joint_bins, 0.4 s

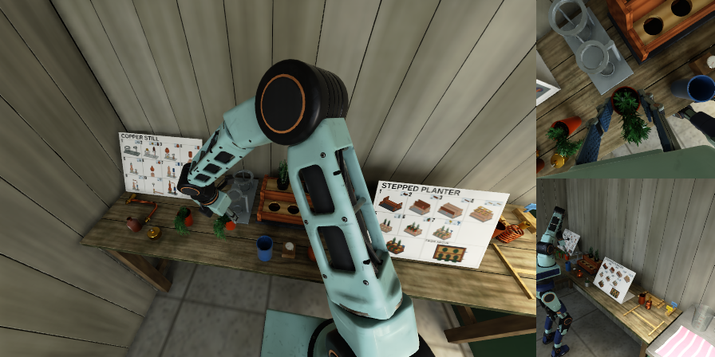R joints -30 40 31 106 -54 46 113, 391 362 143, 28 -9 -96, -32 -95 0, 54. Torso joints 420. Base. Camera 1 147 759, 70 11 -71, 15 -99 0

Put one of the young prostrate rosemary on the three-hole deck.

161 94 145 137 153 138 83 82 129 128 128 128
